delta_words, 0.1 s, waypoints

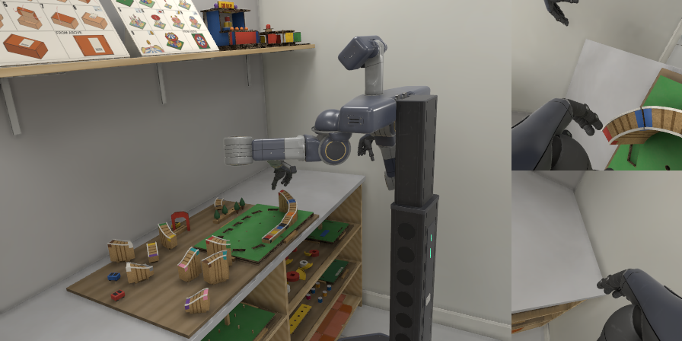R 513 553 1987, 0 100 0, -29 0 96, 96, tips 15 -12 123, 21 106 124, 4 106 125, -13 107 122, -28 104 102. L 58 561 1662, -32 89 31, -69 1 -73, 52, tips 15 -13 124, 24 -81 126, 7 -80 125, -10 -40 65, -21 -39 59. Base. Camera 725, -2 28 96, 100 8 0

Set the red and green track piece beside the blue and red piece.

R left 1 ccw 1 L left 28 up 6 near 9 ccw 9 open 1t500500500i499500500m500500500r500500500l500500500 B500500500
